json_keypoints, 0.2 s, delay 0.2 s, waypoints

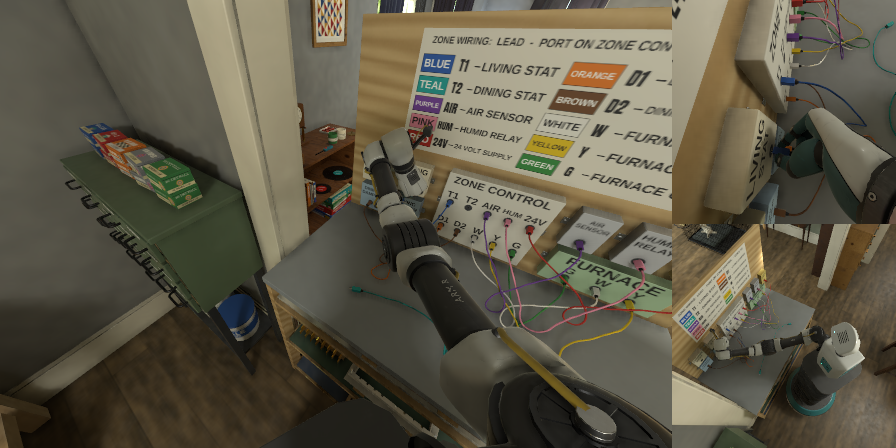R 596 -567 1054, 58 -38 -72, -81 -31 -50, 0, tips 13 36 124, 16 57 127, 7 45 63, -10 43 56, -22 42 50. Base. Head -25 39. Camera 81 -38 1474, 69 -32 -65, -42 -91 1
{"arm": {"points": [526.3, -521.8, 1140.0, 604.3, -564.4, 1058.7, 587.9, -570.6, 1048.7], "thumb": [12.9, 36.0, 123.8], "index": [15.9, 57.4, 126.7], "middle": [6.6, 45.2, 62.5], "ring": [-10.0, 43.3, 55.6], "little": [-21.9, 42.0, 50.4]}, "base": [0.0, 0.0, 0.000], "head": [-0.432, 0.680]}

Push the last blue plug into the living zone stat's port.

{"arm": {"points": [531.7, -524.8, 1138.9, 609.1, -569.6, 1058.2, 592.8, -575.3, 1048.2], "thumb": [22.0, 59.0, 114.8], "index": [21.2, 29.6, 114.0], "ring": [-10.1, 43.6, 55.5], "little": [-21.5, 42.0, 50.4]}, "base": [0.1, 0.0, 0.001], "head": [-0.430, 0.686]}
